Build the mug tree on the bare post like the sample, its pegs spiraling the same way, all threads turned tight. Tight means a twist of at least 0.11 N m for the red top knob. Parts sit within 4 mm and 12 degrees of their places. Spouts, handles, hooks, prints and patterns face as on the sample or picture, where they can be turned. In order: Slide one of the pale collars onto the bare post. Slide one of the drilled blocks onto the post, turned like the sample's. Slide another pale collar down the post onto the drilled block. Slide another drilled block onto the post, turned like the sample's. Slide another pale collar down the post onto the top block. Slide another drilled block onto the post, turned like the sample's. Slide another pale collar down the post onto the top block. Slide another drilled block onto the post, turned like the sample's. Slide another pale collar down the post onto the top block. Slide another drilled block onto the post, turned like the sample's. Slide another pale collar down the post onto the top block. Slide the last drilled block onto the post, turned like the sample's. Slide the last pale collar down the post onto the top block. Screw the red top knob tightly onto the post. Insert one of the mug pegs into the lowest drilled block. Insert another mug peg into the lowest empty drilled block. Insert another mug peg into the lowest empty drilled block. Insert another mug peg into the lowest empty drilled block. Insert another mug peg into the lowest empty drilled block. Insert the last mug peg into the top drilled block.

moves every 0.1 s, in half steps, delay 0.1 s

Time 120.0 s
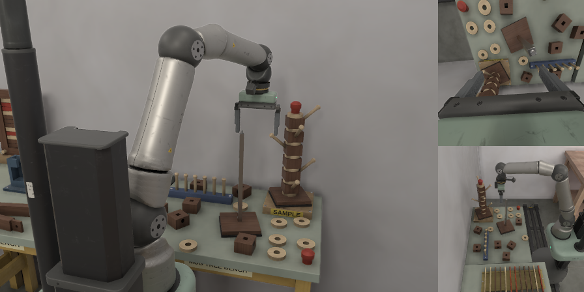C519 R531589542500600500403500526110e481519468

hold
R500496500
R500486500e500486500
R500474500e500472500
R500464500e500462500
R500454500e500460500
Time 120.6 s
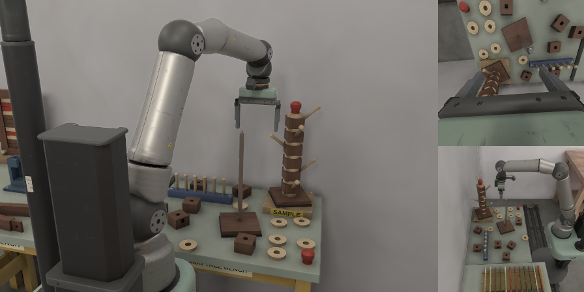C519 R531585542500600500403500526110e481516468

R500448500e499458499
R500454500e500458500
R500460500e500458500
R500458500e500458500
R500458500e500458500
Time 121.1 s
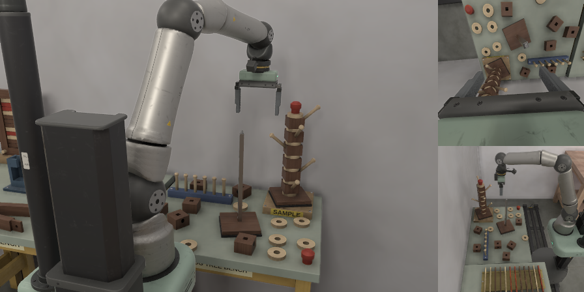C519 R531572542500600500403500526110e481504468

R500460500e500458500
R500460500e500460500
R500460500e500460500
R500460500e500460500
R500460500e500460500
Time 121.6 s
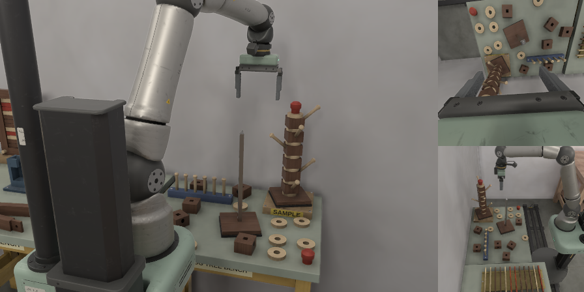C519 R531560542500600500403500526110e480493468

R500462500e500460500
R500464500e500460500
R500474500e501460501
R500486500e501476501
hold
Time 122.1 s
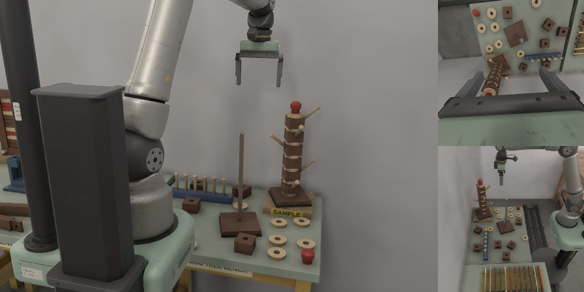C519 R531551542500600500403500526110e481481468

hold
hold
hold
hold
B500504500
B500514500
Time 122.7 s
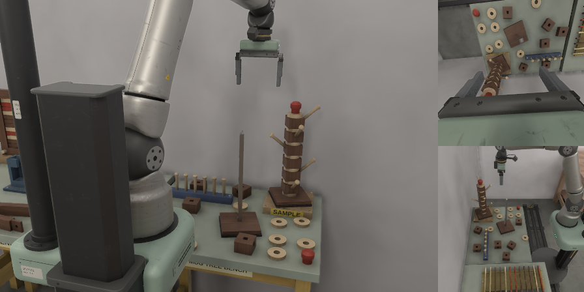C519 R531551542500600500403500526110e481481468

B500529501
B500543501
B500552501
B500556501
B500555501
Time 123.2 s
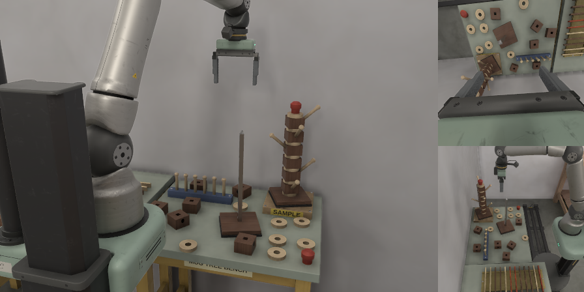C519 R511551548500600500403500526110e464481473

B500550500
B500541500
B500527501
B500512501
hold
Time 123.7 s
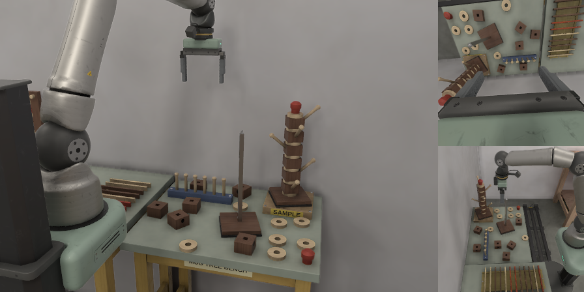C519 R488551554500600500403500525110e439481479

hold
hold
hold
hold
R504508493499500501464
R511520483496502502500
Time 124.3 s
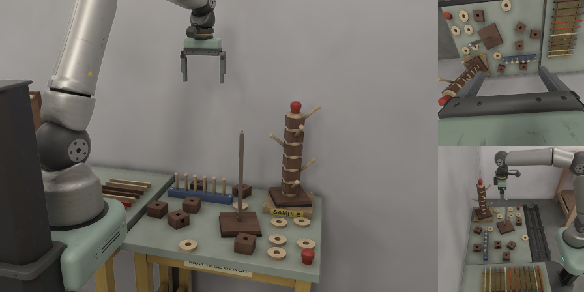C519 R489551554500600500403500526110e439481480

R523538467493502502500
R531554455490502502500
R536566446489504503500
R540572439486504503500
R542572435486504503500
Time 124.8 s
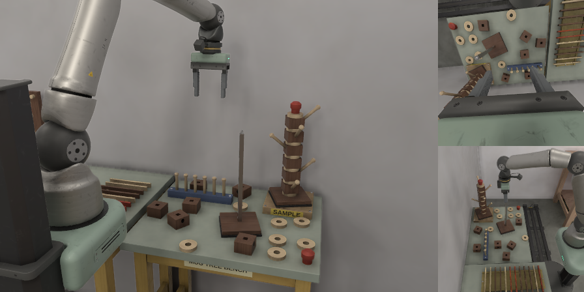C519 R496563544498600493404500528074e442482480

R540572436486504503500
R540572439486504503500
R542574438487504505500
R540572436487504505500
R542572438486504503500
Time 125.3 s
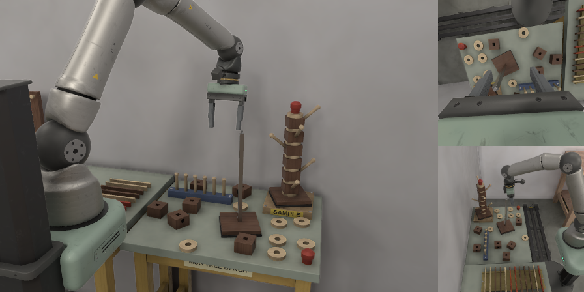C519 R507584526493598480405500531074e451486484

R541574442485504505500
R542574443485504505500
R542576446485506505500
R542578449485506505500
R544582456485504505500
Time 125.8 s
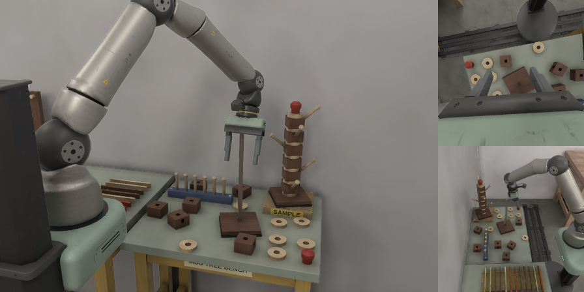C519 R519604510487593467407500536074e464497490

R544584459483504506500
R544584465482504508500
R544586470482504508500
R544586476482506508500
R543586477480506506500
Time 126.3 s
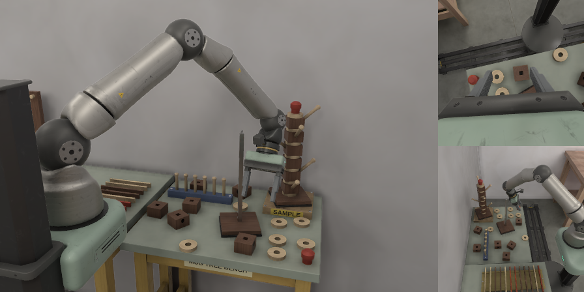C519 R531628499479585452408499540074e481518498

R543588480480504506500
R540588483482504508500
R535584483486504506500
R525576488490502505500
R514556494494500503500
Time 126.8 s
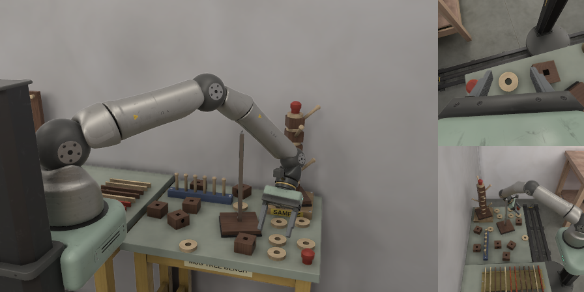C519 R542652493470574440411500545074e494552502

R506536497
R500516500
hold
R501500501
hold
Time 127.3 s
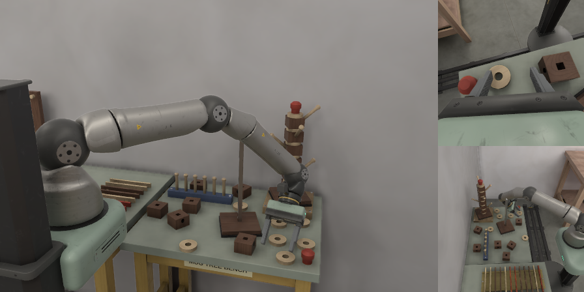C519 R544661493469572438411500545074e496563501

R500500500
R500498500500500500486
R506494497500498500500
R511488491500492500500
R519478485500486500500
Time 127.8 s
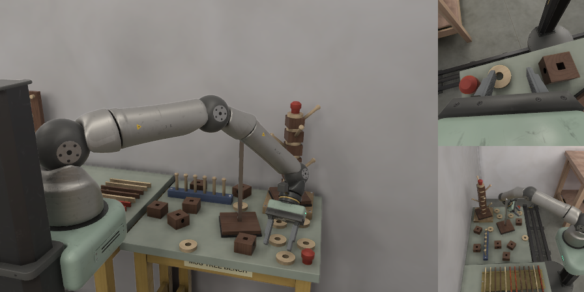C519 R545660492469572438410500544060e496563501

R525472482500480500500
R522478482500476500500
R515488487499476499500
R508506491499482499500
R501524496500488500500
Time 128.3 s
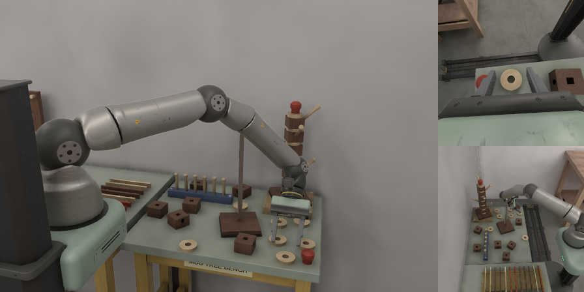C519 R550655488482572433404500526060e495556502

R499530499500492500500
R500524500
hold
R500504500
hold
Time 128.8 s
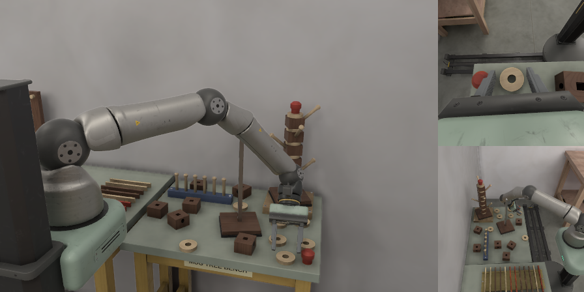C519 R550661487486572432402500520060e494559503

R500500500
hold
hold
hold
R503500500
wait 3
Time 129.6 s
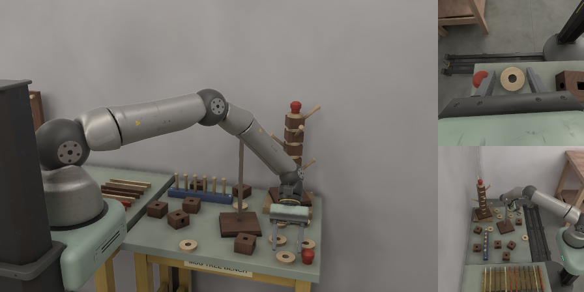C519 R550661487486572432402500520060e495559503

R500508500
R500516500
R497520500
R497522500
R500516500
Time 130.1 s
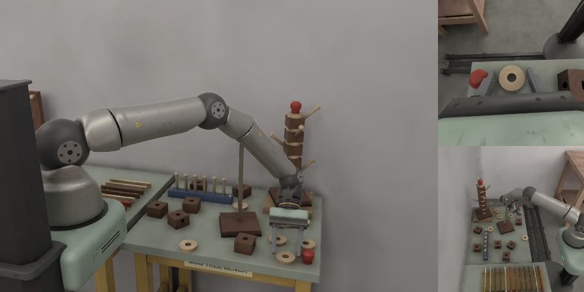C519 R550664487486572432402500520060e495562503

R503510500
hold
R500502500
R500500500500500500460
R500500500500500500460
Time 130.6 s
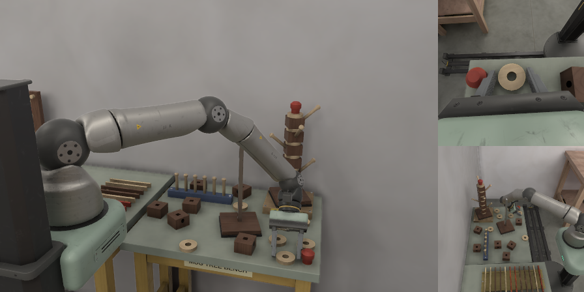C519 R550666487486572432402500520060e495564503

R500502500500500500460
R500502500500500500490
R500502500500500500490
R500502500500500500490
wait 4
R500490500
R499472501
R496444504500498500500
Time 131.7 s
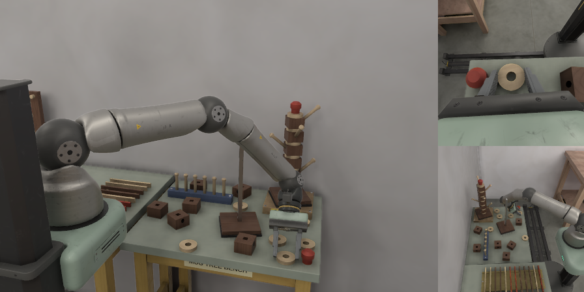C519 R550665487486572432402500520051e495564503

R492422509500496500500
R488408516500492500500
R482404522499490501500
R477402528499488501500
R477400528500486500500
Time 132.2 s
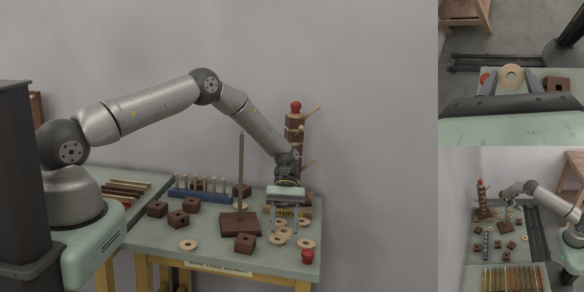C519 R548644491490572431401500514051e489543505

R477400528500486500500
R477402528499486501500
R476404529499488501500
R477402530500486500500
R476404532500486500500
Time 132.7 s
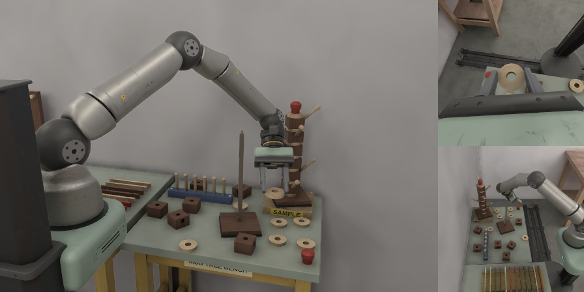C519 R541617499499572431400500501051e476521506

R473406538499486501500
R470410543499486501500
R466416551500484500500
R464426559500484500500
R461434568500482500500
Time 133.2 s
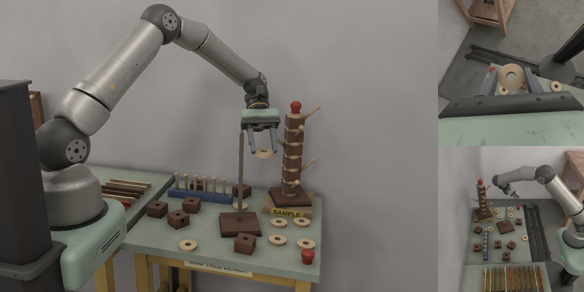C519 R533591510510572431401500486051e463506504

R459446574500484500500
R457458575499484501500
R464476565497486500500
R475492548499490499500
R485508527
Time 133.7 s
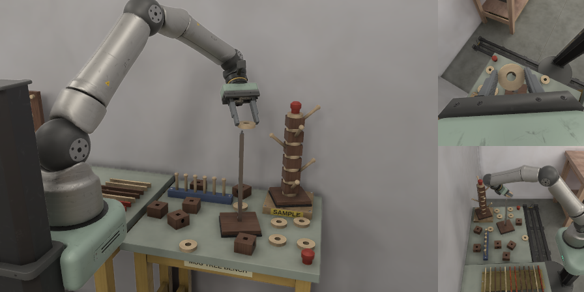C519 R522577530520572433404500471051e454502507

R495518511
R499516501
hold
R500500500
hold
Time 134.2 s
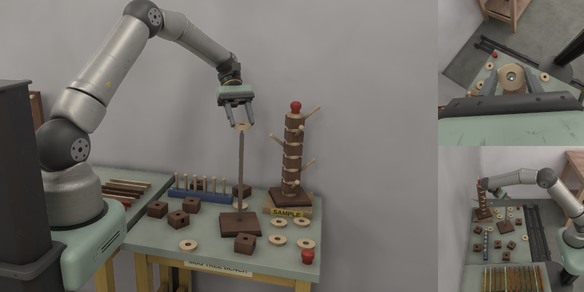C519 R520580533522572434405500469051e453504509

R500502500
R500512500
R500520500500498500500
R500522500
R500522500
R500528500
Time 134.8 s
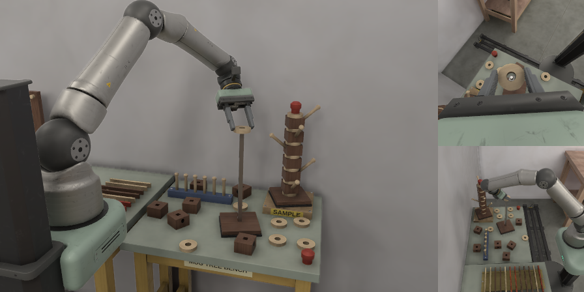C519 R520583533522572434405500468051e453505509

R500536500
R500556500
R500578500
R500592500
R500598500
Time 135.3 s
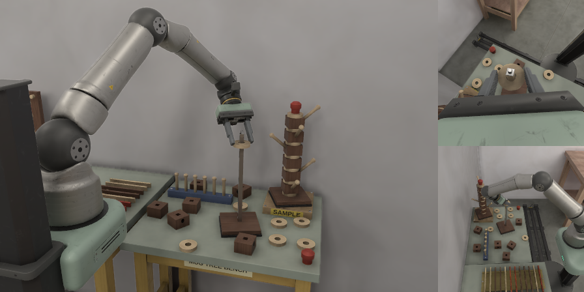C519 R520597533522571434405500468051e455510513

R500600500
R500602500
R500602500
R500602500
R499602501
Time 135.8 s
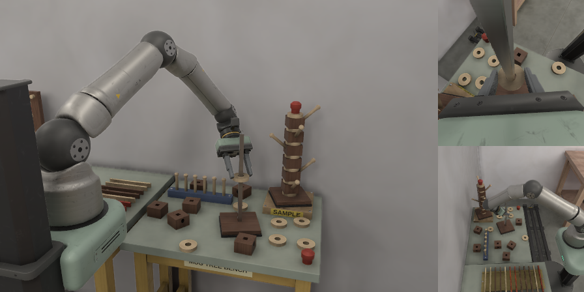C519 R520625533522571434405500468051e460525521

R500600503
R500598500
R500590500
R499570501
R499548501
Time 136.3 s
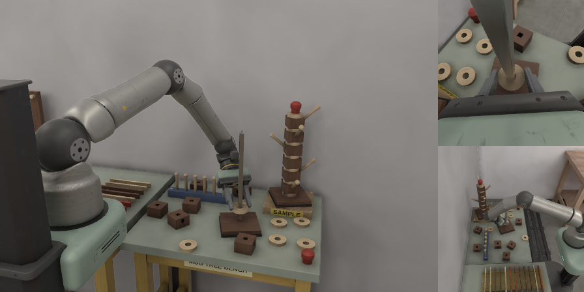C519 R520653533522571433405500468051e464545527

R500528500
R500514500501500501521
R500504500
R500502500
hold
